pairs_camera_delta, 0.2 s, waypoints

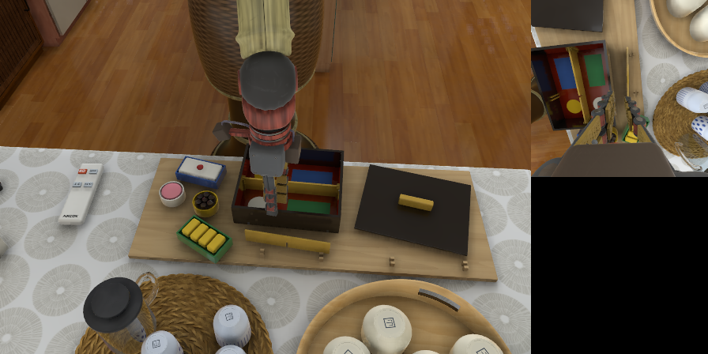R 15 44 834, 4 64 77, -20 76 -62, 20. Camera 792, -4 -65 -76

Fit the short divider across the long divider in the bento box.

position x=-5 y=+39 z=+11 rotation rx=-0.4 ry=+0.2 rz=+0.4
